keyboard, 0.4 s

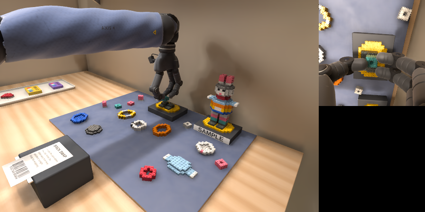R 29 285 678, 0 100 -2, 67 1 74, 15, tips 0 -20 159, 15 18 160, -15 18 160. Base. Camera 356, 1 43 90, 100 -2 0

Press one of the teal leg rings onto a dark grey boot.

> w1 x15
